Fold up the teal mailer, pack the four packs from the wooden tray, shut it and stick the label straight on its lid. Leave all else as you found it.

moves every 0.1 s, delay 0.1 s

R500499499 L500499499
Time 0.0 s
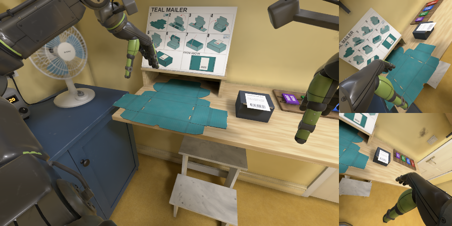C535 R565543308500600500564500577096t515488623i521606624m504606625r487607622l472604602e601511234 L478541370500600500436500423096t515512623i521394624m504394625r487393622l472396602e406527314 E541535

R500498499 L501497499
R500493499e499494501 L501493499e500495500
R501487499e500488500 L501487499e499489500
R501482498e500482500 L500482499e499484500
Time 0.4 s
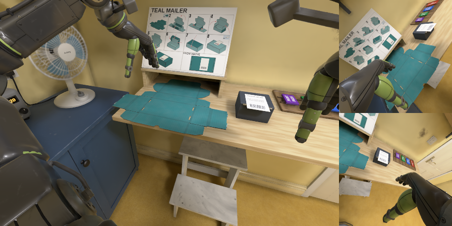C535 R565542308500600500564500577096t515488623i521606624m504606625r487607622l472604602e600512234 L478540370500600500436500423096t515512623i521394624m504394625r487393622l472396602e406528314 E541535

R501479498e499480500 L500478498e500481500
R500474499e498478501 L501473498e501477499
R500475499e498478501 L501474499e501477499
R500478499e499479501 L500478499e500480500
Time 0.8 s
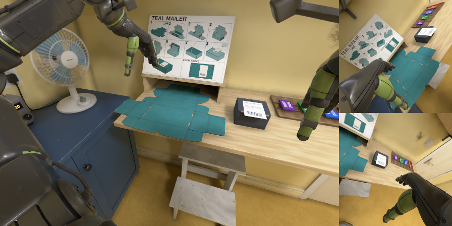C535 R565541308501600500564500577096t515488623i521606624m504606625r487607622l472604602e600512234 L478539370500600500436501423096t515512623i521394624m504394625r487393622l472396602e407527314 E541535

R501480499e500480501 L500480499e499481500
R500479499e500480501 L500479499e500480500
R500480499e500480501 L501479499e500481501
R500480498e500480501 L501479498e500482501
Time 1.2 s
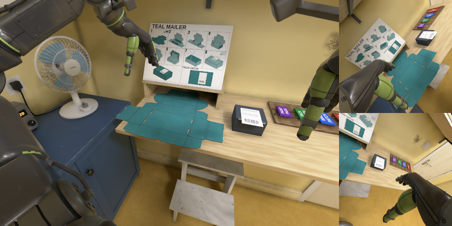C535 R565541308500600500564500577096t515488623i521606624m504606625r487607622l472604602e600511234 L478539370500600500436500423096t515512623i521394624m504394625r487393622l472396602e407527313 E541535

R501479498e499479500 L500478498e500481500
R501480498e499480500 L500479499e499481500
R500479499e499480501 L500479499e500481500
R500479499e499480501 L500480498e500481500
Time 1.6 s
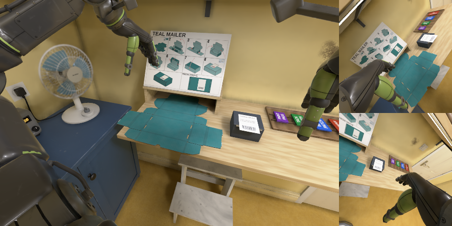C535 R565541307500600500564500577096t515488623i521606624m504606625r487607622l472604602e600511234 L478539370500600500436500423096t515512623i521394624m504394625r487393622l472396602e407527314 E541535

R500480498e499480501 L500480498e499482500
R500480498e500480501 L500479498e500481500
R500479498e500480501 L500479498e500481501
R500479498e500480501 L501478498e500481501
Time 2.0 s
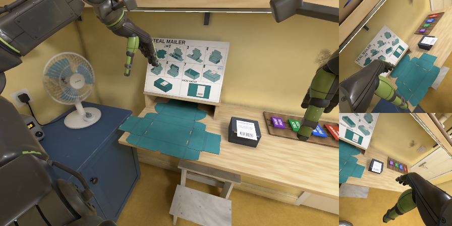C535 R565541307500600500564500577096t515488623i521606624m504606625r487607622l472604602e600511234 L478539370500600500436500423096t515512623i521394624m504394625r487393622l472396602e407527313 E541535

R500479498e500480501 L501478498e500480501
R500482498e500480501 L500482499e499483501
R500487498e501484501 L500487499e498488501
R500493499e500492501 L500493498
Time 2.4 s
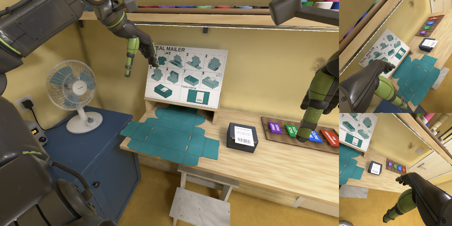C535 R564542307500600500564500577096t515488623i521606624m504606625r487607622l472604602e600512234 L478540370500600500436500423096t515512623i521394624m504394625r487393622l472396602e406527314 E541535

hold
hold
hold
L500497498
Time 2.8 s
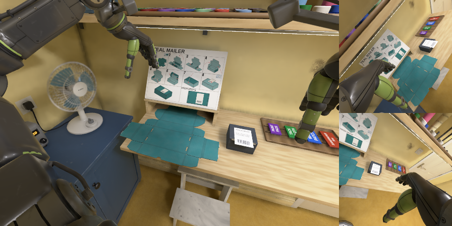C535 R564543307500600500564500577096t515488623i521606624m504606625r487607622l472604602e600511234 L478541369500600500436500423096t515512623i521394624m504394625r487393622l472396602e406527314 E541535

hold
L500499499
L498502499500499500500
R500499498 L495507500499497500500
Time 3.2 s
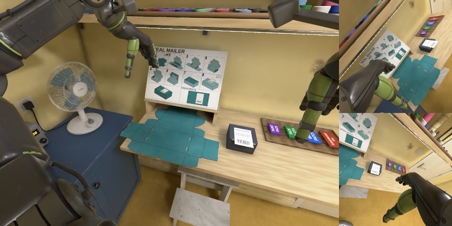C535 R564542308500600500564500577096t515488623i521606624m504606625r487607622l472604602e600511234 L477541370500600500436500423096t515512623i521394624m504394625r487393622l472396602e406527314 E541535

L493512502498496499500e496508500
L492517503497495499500e495512501
L491522503496494499500e494517502
L492528502495494499500e495521503
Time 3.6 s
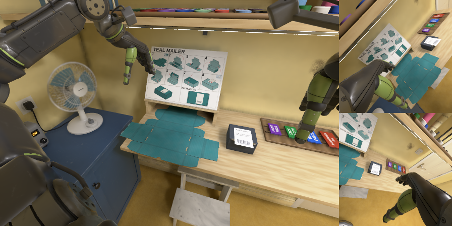C535 R564543307500600500564500577096t515488623i521606624m504606625r487607622l472604602e600511234 L474548371502600497442498419096t515512623i521394624m504394625r487393622l472396602e404532314 E541535

L495533501494494499500e496523504
L499536500494494499500e498526506
L504538499494494500500
L511541496494496500500e504529511
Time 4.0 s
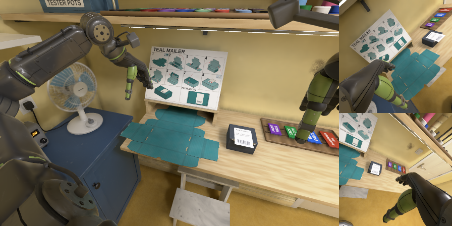C535 R565543307500600500564500577096t515488623i521606624m504606625r487607622l472604602e600511234 L473563372505599488449492414096t515512623i521394624m504394625r487393622l472396602e402542316 E541535

L518540493494498500500e507532513
L525538490495499500500e511532515
Re499499501 L531537487496500501500e516529516
L536533484497502501500e519524517
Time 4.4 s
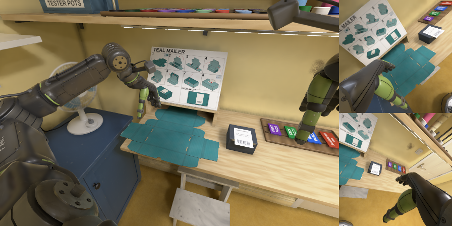C535 R565543307500600500564500577096t515488623i521606624m504606625r487607622l472604602e601511234 L482582369505598479452484414096t515512623i521394624m504394625r487393622l472396602e405556321 E541535

L540527482499504501500e523522518
L542523479500505502500e524517518
L542518477502505502500e527511518
L540514477503505502500e528509517
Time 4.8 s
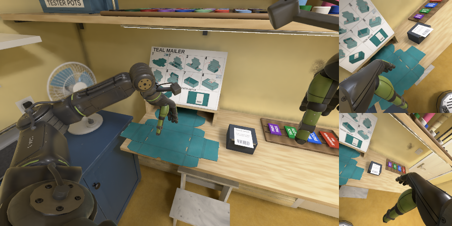C535 R564543307500600500564500577096t515488623i521606624m504606625r487607622l472604602e600511233 L500594362501597478448481417096t515512623i521394624m504394625r487393622l472396602e415565329 E541535

L536511477504506502500e526504515
L532507478505506502500e524501513
L528504479505506501500e522500511
L524503481505506501500e522496510
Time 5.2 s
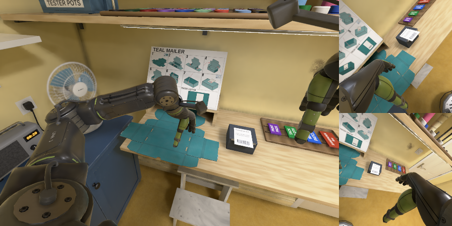C535 R564543307500600500564500577096t515488623i521606624m504606625r487607622l472604602e600511234 L515599353496599484441485421096t515512623i521394624m504394625r487393622l472396602e427568336 E541535

L520502484504505501500e518496508
L515500487504503501500e515497506
L511500490503502500500e511497504
L506500493502502500500e506499502
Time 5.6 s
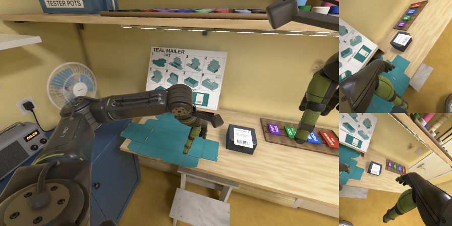C535 R564543307501600500564500577096t515488623i521606624m504606625r487607622l472604602e600511234 L523600347493599491436489424096t515512623i521394624m504394625r487393622l472396602e435566340 E541535

Le502498501
L501499498
hold
hold
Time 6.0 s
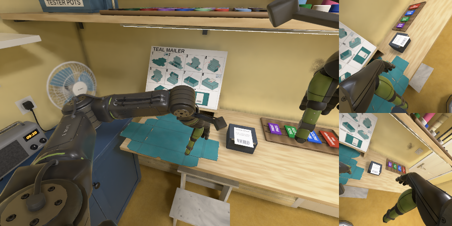C535 R564542307500600500564500577096t515488623i521606624m504606625r487607622l472604602e600510234 L524600347493599492435490424096t515512623i521394624m504394625r487393622l472396602e436565341 E541535

hold
hold
L500498498
hold
L500498497
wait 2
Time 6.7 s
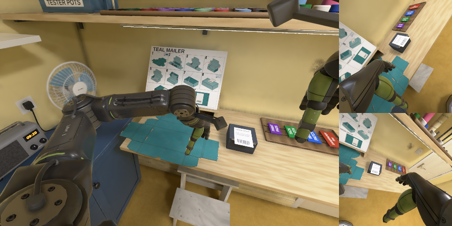C535 R564542307500600500564500577096t515488623i521606624m504606625r487607622l472604602e600510234 L524599346493599492435490424096t515512623i521394624m504394625r487393622l472396602e437565341 E541535

hold
B500503504
B501512513
B503523525
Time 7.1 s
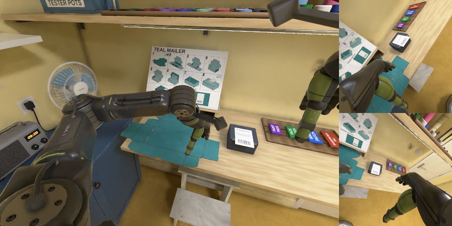C535 R564542308500600500564500577096t515488623i521606624m504606625r487607622l472604602e599510233 L524599346493599492435490424096t515512623i521394624m504394625r487393622l472396602e437565342 E541535

B503534537
B503543547
B504549554
B504551557
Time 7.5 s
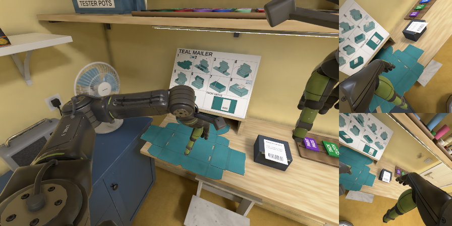C535 R563542308500600500564500577096t515488623i521606624m504606625r487607622l472604602e600510230 L523599347493599492435489424096t515512623i521394624m504394625r487393622l472396602e439565340 E541535

B503552557
B503550555
B503545550
B503538542
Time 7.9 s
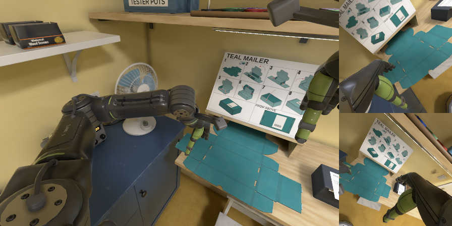C536 R564542307501600500564500577096t515488623i521606624m504606625r487607622l472604602e602510229 L524599346494599492435490424096t515512623i521394624m504394625r487393622l472396602e441565339 E541535

B502528532
B502517520
hold
hold
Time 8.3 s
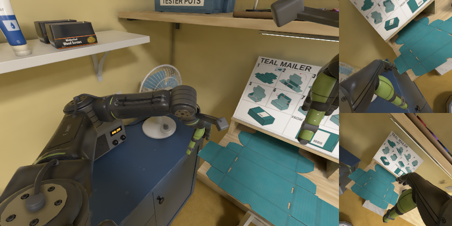C536 R565542306501600500564500577096t515488623i521606624m504606625r487607622l472604602e602510231 L525599345494599492435490424096t515512623i521394624m504394625r487393622l472396602e440565340 E541535

hold
hold
hold
hold
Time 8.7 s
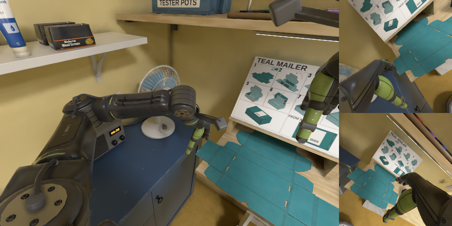C535 R564542307500600500564500577096t515488623i521606624m504606625r487607622l472604602e599511234 L524599346493599492435490424096t515512623i521394624m504394625r487393622l472396602e436565342 E541535

hold
L501498498
hold
hold
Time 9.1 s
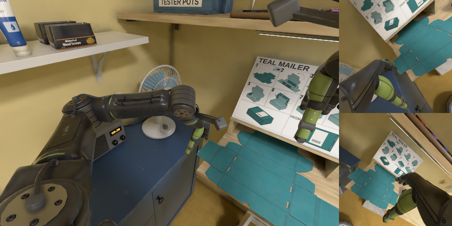C535 R564542307501600500564500577096t515488623i521606624m504606625r487607622l472604602e600510233 L524599346493599492435490424096t515512623i521394624m504394625r487393622l472396602e437565341 E541535

E497501
E479507
E449517
E416528
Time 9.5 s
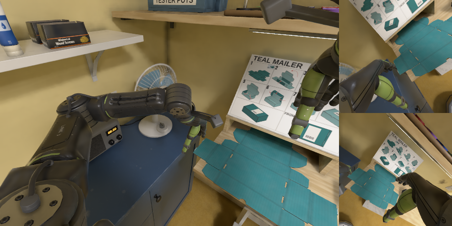C536 R560542310500600500561500580096t515488623i521606624m504606625r487607622l472604602e599510239 L518599347494599492439490421096t515512623i521394624m504394625r487393622l472396602e431564338 E538536

E392536
E383539
E394536
E423526
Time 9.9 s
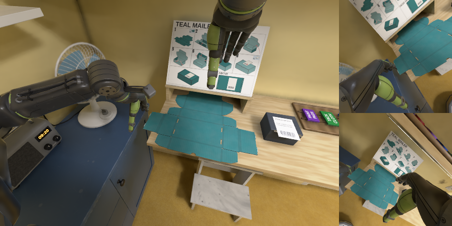C545 R518539330500600500520500598096t515488623i521606624m504606625r487607622l472604602e585507282 L464596344498599490480490403096t515512623i521394624m504394625r487393622l472396602e390561298 E512545

hold
hold
hold
hold
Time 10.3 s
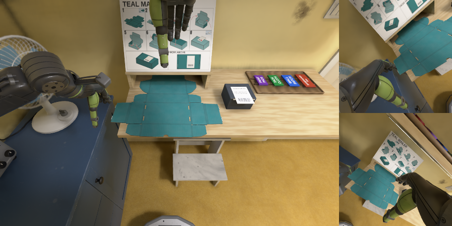C549 R498537332500600500499500600096t515488623i521606624m504606625r487607622l472604602e573506299 L442594335500599490500490401096t515512623i521394624m504394625r487393622l472396602e379560275 E500549

hold
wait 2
B503500500
B511500502
B521500503
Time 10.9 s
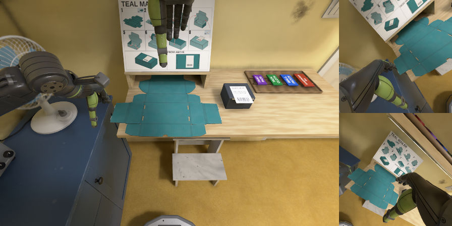C549 R498537332500600500499500600096t515488623i521606624m504606625r487607622l472604602e573506299 L442594336500599490500490401096t515512623i521394624m504394625r487393622l472396602e379560275 E500549

B524500503
B517500502
hold
hold
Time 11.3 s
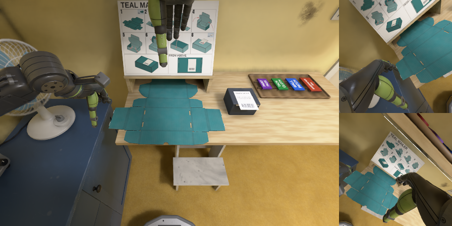C549 R498538332500600499499501600096t515488623i521606624m504606625r487607622l472604602e573505296 L442595335500599489500489401096t515512623i521394624m504394625r487393622l472396602e379560271 E500549

hold
hold
hold
hold
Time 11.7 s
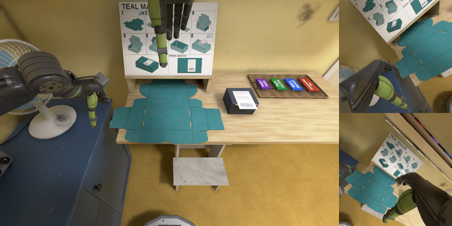C549 R498537332500600501499499600096t515488623i521606624m504606625r487607622l472604602e573505300 L442594336500600490500490400096t515512623i521394624m504394625r487393622l472396602e379560276 E500549

hold
hold
hold
hold
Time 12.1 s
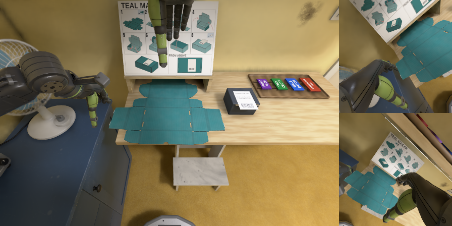C549 R498537332500600500499500600096t515488623i521606624m504606625r487607622l472604602e572506298 L442595335500599489500489401096t515512623i521394624m504394625r487393622l472396602e379560274 E500549

R515518505499500500500t500511501i500489501m500488500r500488500l500491504 L503504511
R529537513498500500500 L505509524
R535543516498500501500t500514501i500487500m500488500r500489500l500493503 L506512528
R533542515498500501500t500512500i500489500m500488500r500489500l501493503 L506511527
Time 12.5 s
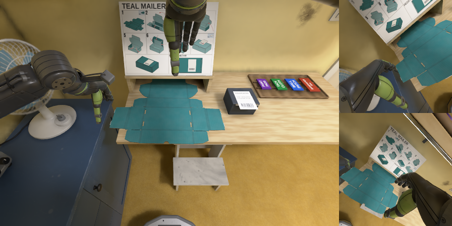C549 R505548336501600498499502600082t515498624i521595625m504596625r488596622l472596606e579511301 L443597342500599489500489401096t515512623i521394624m504394625r487393622l472396602e381561278 E500549

R531542514498500500500t500512500i500488500m500488500r500488500l501482503e527526501 L505511524
R529541514498500500500t500512500i500488500m500488500r500488500l500482502e525525499 L503512523
R528540516498500500500t500511500i500489500m500488500r500488500l500492500e524526498 L503514523
R528541518498500500500t500503500i500499500m500499500r500494500l500499500e521527498 L504515523
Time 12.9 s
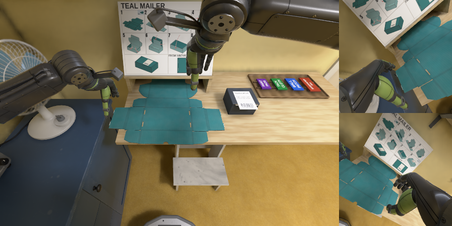C549 R518567343500600495499505600053t515513625i521580625m504581625r488582622l472578609e591523301 L444603353500599489500489401096t515512623i521394624m504394625r487393622l472396602e386564283 E500549

R528542520498501500500t501512498i500494499m500497499r500495500l500499500e519525497 L504516523
R528542521498501500500t500503500i500497500m500497500 L504518521501501500500
R527542522498500500500t500503500m500497500 L503521519
R525541522498500500500t501512498i500492499m500494499 L503521516
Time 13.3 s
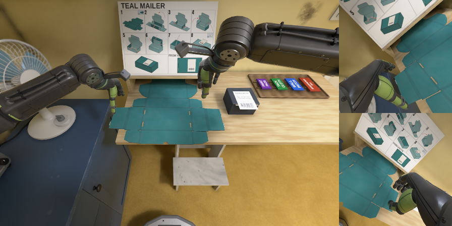C549 R530586352500600491500509600039t515521624i521574625m504576625r488575622l472577609e600534300 L445611364500599489499489401096t515512623i521394624m504394625r487393622l472396602e391568288 E500549

R523541523498501500500t500499500i500501500m500499500 L502520511
R523541525498501501500i500502500 L501519507
R522541527498501501500t499492501e497518504 L501514503
R520539527498501500500 L501509500e503502502
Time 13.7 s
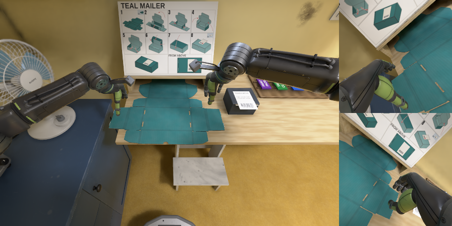C549 R540605363500599486500514599037t515521624i521574625m504574625r488575622l472577609e603545300 L446620369500599489499489401096t515512623i521394624m504394625r487393622l472396602e395572291 E500549

R516534525498500500500 L500505499
R513529523499500500500
R510522517
R505513511500501500500
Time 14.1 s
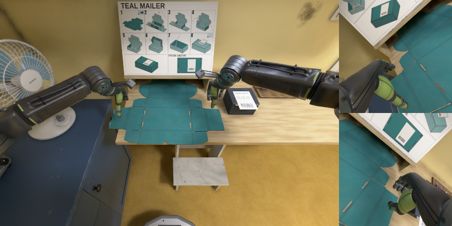C549 R547620374500599483500517599040t515519624i521574625m504574625r488575622l472577609e599552302 L446623369500599490499490401096t515512623i521394624m504394625r487393622l472396602e395573291 E500549

R502505505
hold
hold
hold
hold
